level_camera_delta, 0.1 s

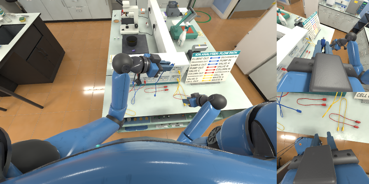R 330 642 307, -18 87 46, 93 0 37, 28. L 139 356 345, 87 37 31, 34 0 -94, 14. Base. Camera 1670, 0 87 50, 100 0 0

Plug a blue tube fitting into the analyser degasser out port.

R500500500 L501500501500500500486
